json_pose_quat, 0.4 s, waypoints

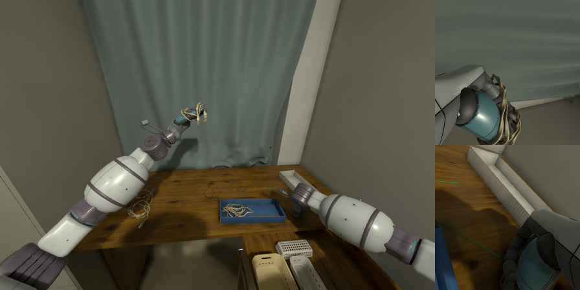R 774 -449 98, 2 1 -100, 65 -76 0, 0, tips 24 49 133, 28 64 134, 9 55 79. L 817 70 672, -3 -84 54, -100 4 0, 0, tips 22 -45 154, 30 -66 156, 6 -60 154. Base. Head 0 23. Camera 177 1 770, 92 0 -39, 0 -100 0
{"right": {"position": [0.774, -0.449, 0.098], "rotation": [0.002, -0.938, -0.346, -0.009], "gripper": 0.000, "thumb": [0.024, 0.049, 0.133], "index": [0.028, 0.064, 0.134], "middle": [0.009, 0.055, 0.079]}, "left": {"position": [0.817, 0.070, 0.672], "rotation": [0.631, 0.333, -0.348, 0.608], "gripper": 0.000, "thumb": [0.022, -0.045, 0.154], "index": [0.030, -0.066, 0.156], "middle": [0.006, -0.060, 0.154]}, "base": [0.000, 0.000, 0.000], "head": [-0.001, 0.399]}

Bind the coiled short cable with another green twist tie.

{"right": {"position": [0.716, -0.443, 0.092], "rotation": [0.004, -0.990, -0.138, 0.002], "thumb": [0.025, 0.054, 0.131], "index": [0.029, 0.060, 0.133], "middle": [0.009, 0.056, 0.079]}, "left": {"position": [0.818, 0.069, 0.672], "thumb": [0.021, -0.055, 0.152], "index": [0.029, -0.057, 0.153], "middle": [0.006, -0.059, 0.154]}}
